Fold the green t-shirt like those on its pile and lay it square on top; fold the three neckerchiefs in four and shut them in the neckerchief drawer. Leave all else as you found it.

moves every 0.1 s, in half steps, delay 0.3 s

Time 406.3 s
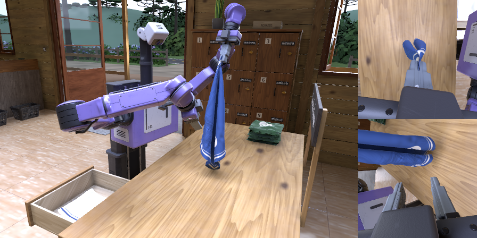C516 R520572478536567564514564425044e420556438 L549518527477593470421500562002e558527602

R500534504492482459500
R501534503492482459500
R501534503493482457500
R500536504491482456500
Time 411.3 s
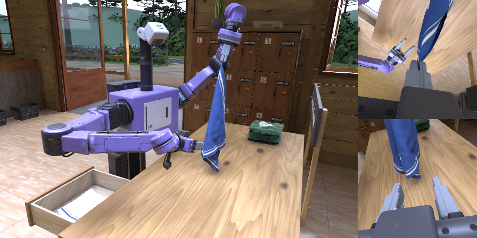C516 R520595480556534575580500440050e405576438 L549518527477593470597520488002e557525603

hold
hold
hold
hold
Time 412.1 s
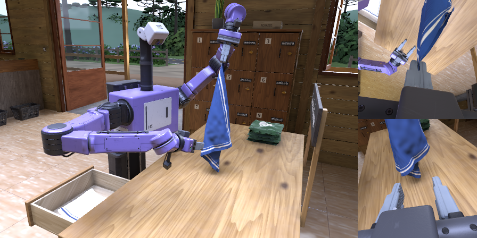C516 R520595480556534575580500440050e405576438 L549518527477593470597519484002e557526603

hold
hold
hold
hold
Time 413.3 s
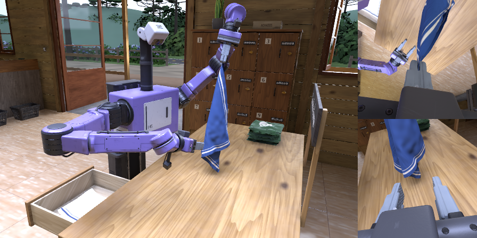C516 R520595480556534575580500440050e405576438 L549518527477593470597519484002e557526603

hold
hold
hold
hold
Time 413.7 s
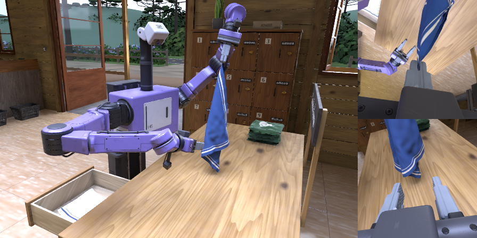C516 R520595480556534575580500440050e405576438 L549518527477593470597519484002e557526603

hold
hold
hold
hold
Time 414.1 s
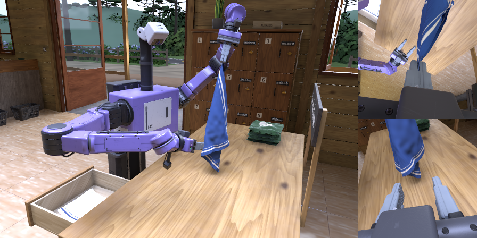C516 R520595480556534575580500440050e405576438 L549518527477593470597519484002e557526603

hold
hold
hold
L499500502501494503500
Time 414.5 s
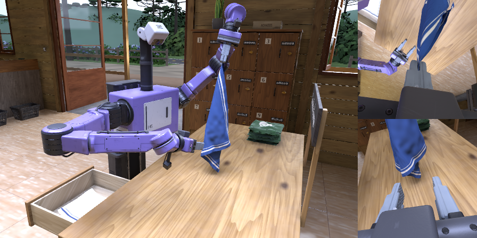C516 R520595480556534575580500440050e405576438 L549518527477593470597519484002e557526603

L499500502505484504500
L499500502508470510500
L500498500511456514500
L500498500515440520500
L500500500518426524500
L500500500521412527500
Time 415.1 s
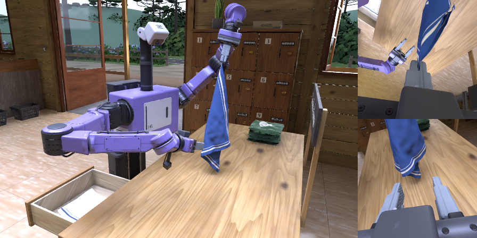C516 R520595480556534575580500440050e405576438 L549518527477593471597523494002e556525604

L500500500523404531500
L500498500524398533500
L500498500524396533500
L500498500524396533500
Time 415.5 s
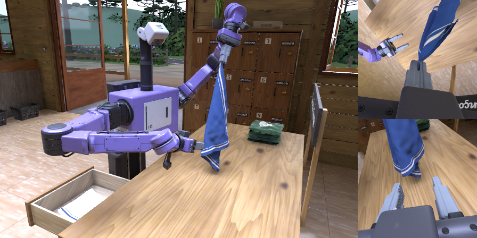C516 R520595480556534575580500440050e405576438 L549518527477593470587533536002e552521607

L499500502526396534500
L499500502526396534500
L500500500526396534500
L502500501524396533500e476484504
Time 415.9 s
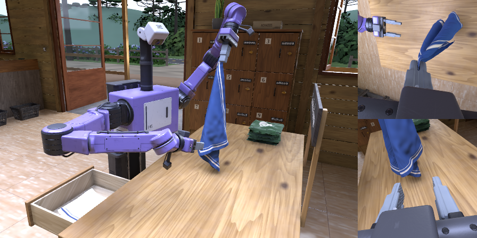C516 R520595480556534575580500440050e405576438 L549518527477593470552538576002e548518609

L502498501524396533500e491494500
L500500500526396534500e496498500
L502500501526396534500e501500498
L500500500527400532500e501500498
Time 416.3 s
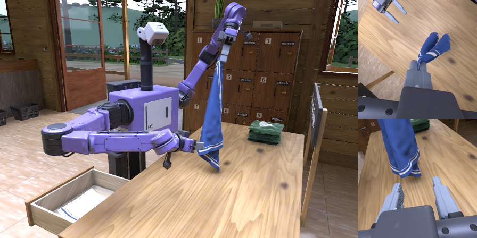C516 R520595480556534575580500440050e405576438 L549518527477593470486527595002e542514610

L499500502523404531500e500500500
L499500502522410530500e503502499
L500498500521416527500
L500494500518428524500e491494496
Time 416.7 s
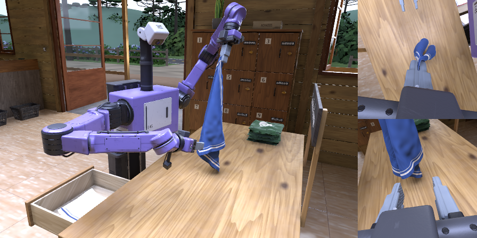C516 R520595480556534575580500440050e405575438 L549518527477593471433507574002e543514610

L500488500515438520500e490492493
L498484499512448517500e495496491
L500482500512452517500e492494490
L500482500510454516500e488490488
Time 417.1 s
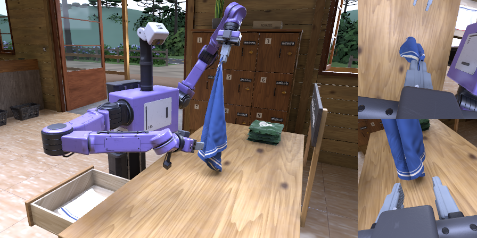C516 R520595480556534575580500440050e405576438 L549517527477593470409491541002e542513610

L500482500510454516500e481488489
L499480502511454514500e479488488
L499480502511454514500
L500484500511456514500
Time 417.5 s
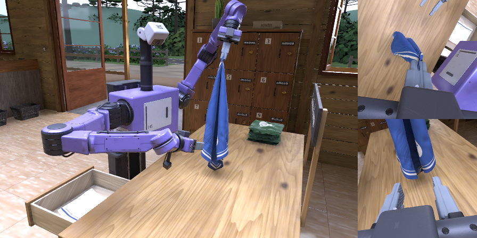C516 R520595480556534575580500440050e405576438 L549515527477593470403478510002e540512608

L500488500511458514500
L500494500509460513500
L500496500509462513500e496498498
L500500500508466510500
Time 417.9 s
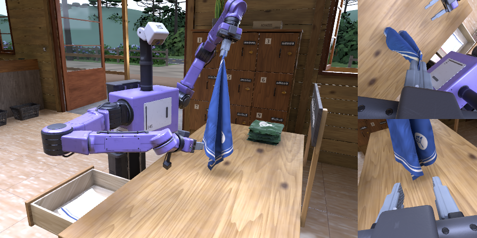C516 R520595480556534575580500440050e405576438 L549512527477593470406471484002e536510606

L500500500507470510500e506502501
L500500500506474507500
L500500500506478507500
hold
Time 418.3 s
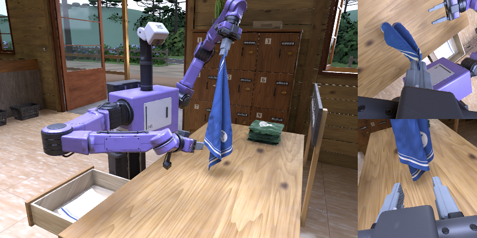C516 R520595480556534575580500440050e405576438 L549511527477593470412467465002e536510606

hold
hold
hold
hold
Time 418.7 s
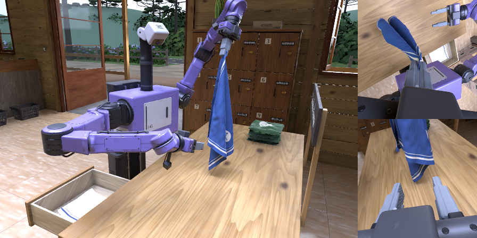C516 R520595480556534575580500440050e405576438 L549511527477593470419465453002e535510606

hold
hold
hold
hold
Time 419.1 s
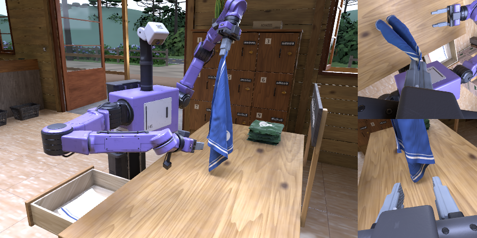C516 R520595480556534575580500440050e405576438 L549511527477593471419465452002e535510606

hold
hold
hold
hold
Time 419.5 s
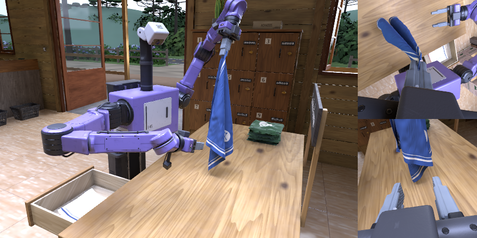C516 R520595480556534575580500440050e405576438 L549511527477593471419465452002e535510606

hold
hold
hold
hold
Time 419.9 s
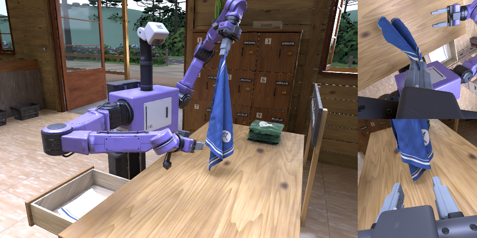C516 R520595480556534575580500440050e405576438 L549511527477593471419465452002e535510606

hold
hold
hold
hold
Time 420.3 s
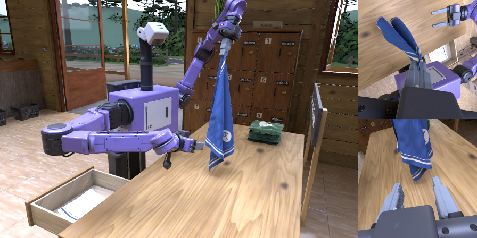C516 R520595480556534575580500440050e405576438 L549511527477593471419465452002e535510606

hold
hold
hold
hold
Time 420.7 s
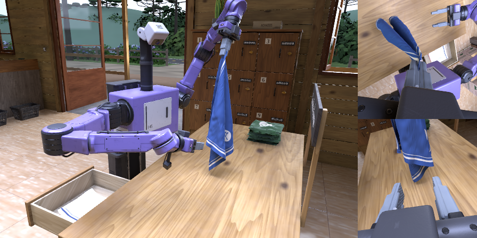C516 R520595480556534575580500440050e405576438 L549511527477593471419465452002e535510606

hold
hold
hold
hold
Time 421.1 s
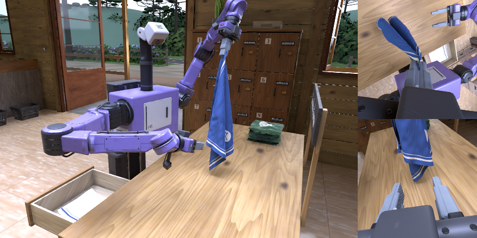C516 R520595480556534575580500440050e405576438 L549511527477593471419465452002e535510606

hold
hold
hold
hold
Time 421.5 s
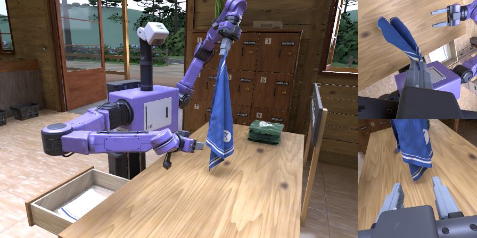C516 R520595480556534575580500440050e405576438 L549511527477593471419465452002e535510606

hold
hold
hold
hold
